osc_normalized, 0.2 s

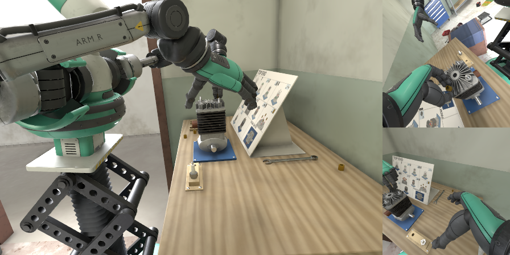R 420 -205 251, -8 57 -82, 99 15 0, 96, tips 15 -17 120, 21 111 121, 4 111 122, -13 112 119, -28 109 99. L 452 128 212, 0 1 -100, 3 100 1, 20, tips 15 -29 124, 24 -64 125, 6 -64 125, -10 -40 66, -21 -39 59. Base. Camera 374 -680 347, -4 95 -30, 100 1 -9

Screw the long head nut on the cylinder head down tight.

[0.000, 0.000, 0.000, 0.000, 0.000, 0.000, -1.00, 0.000, 0.000, 0.000, 0.000, 0.000, 0.000, 0.000, 0.000, 0.000, 0.000, 0.000, 0.000, 0.000, 0.000, 0.000, 0.001, -0.002, -0.005, -0.007, -0.001, 0.638, 0.58, 0.000, 0.000, 0.000, 0.000, 0.000, 0.000, 0.000, 0.000, 0.000, 0.000, 0.000, 0.000, 0.000, 0.000, 0.000, 0.000, 0.000, 0.000]
